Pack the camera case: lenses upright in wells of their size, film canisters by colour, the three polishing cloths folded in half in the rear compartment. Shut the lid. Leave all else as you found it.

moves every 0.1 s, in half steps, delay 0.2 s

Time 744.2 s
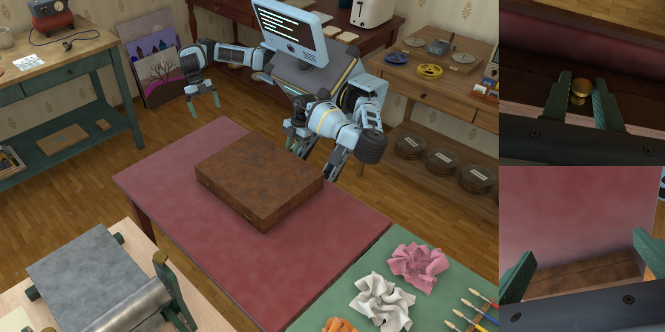C543 R438753616526591467579500562110e431725709 L524769561478596480568501427025e587722514

hold
hold
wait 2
L500476500
L500452500499500499540
L503430492499502499540
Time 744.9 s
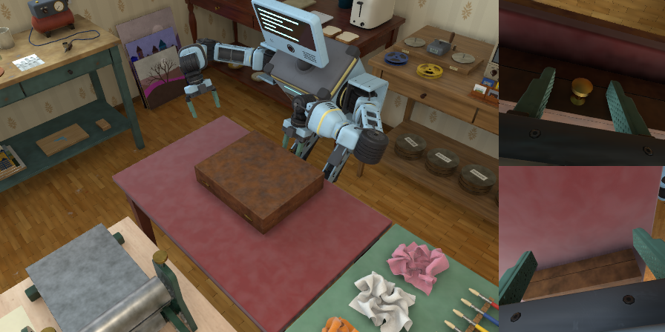C543 R438754616526591467579500562110e431725709 L524768561478596480568500427060e587722514

L509422481500504500540
L521428457500510500535
L530440438500516500500
L536446427500518500500e588500501
L538450423499518499500e580502505
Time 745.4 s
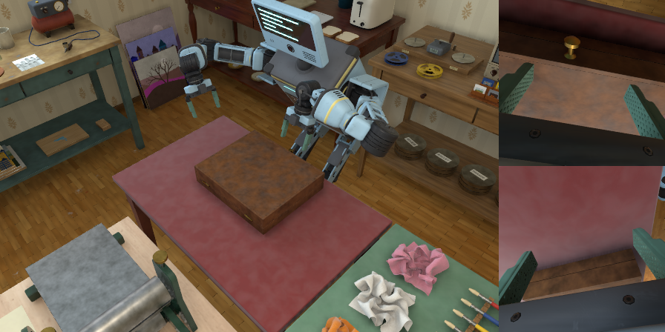C543 R438754616526591467579500562110e431725709 L527749555478596481564500423110e593715515

L538450423499518499500e573508506
L535452425499518499500e559506509
L528462442499514499500
L519472461500510500500
L509486481
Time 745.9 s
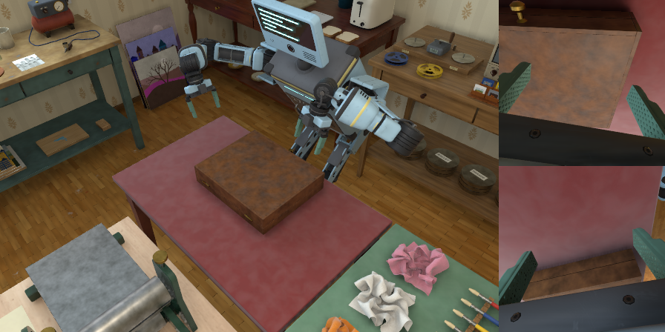C543 R438753616526591467579500562110e431725709 L537736534475596486550500413110e614716516

hold
hold
hold
hold
hold
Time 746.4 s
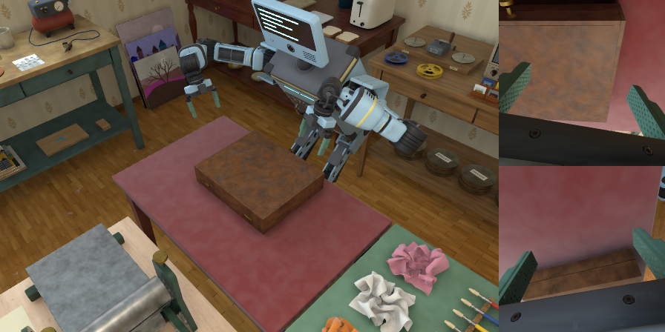C543 R438754616526591467579500562110e431725709 L539733531475596487547500412110e618717517

hold
hold
hold
hold
hold
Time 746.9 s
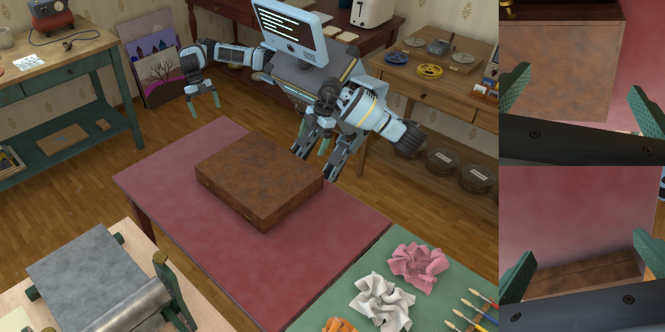C543 R438753616526591467579500562110e431725709 L538733531475596487547500412110e618717517

hold
hold
hold
hold
hold
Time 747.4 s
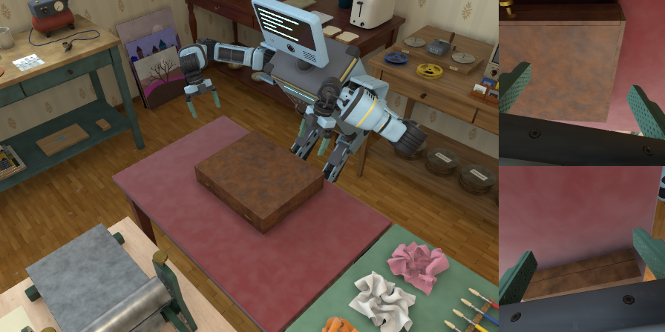C543 R438753616526591467579500562110e431725709 L538733531475596487547500412110e618717517

done
